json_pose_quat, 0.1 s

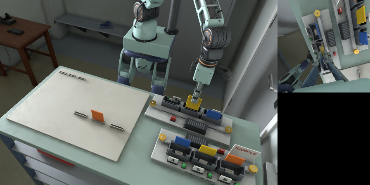R 429 348 1022, 0 0 -100, 100 -10 -1, 4. Base. Camera 1070 284 1616, -69 -20 -70, -32 95 5
{"arm": {"position": [0.429, 0.348, 1.022], "rotation": [0.003, -0.741, -0.672, 0.000], "gripper": 0.004}, "base": [0.000, 0.000, 0.000]}

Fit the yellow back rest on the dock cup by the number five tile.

{"arm": {"position": [0.428, 0.348, 1.019], "rotation": [-0.001, -0.741, -0.672, -0.001], "gripper": 0.000}}
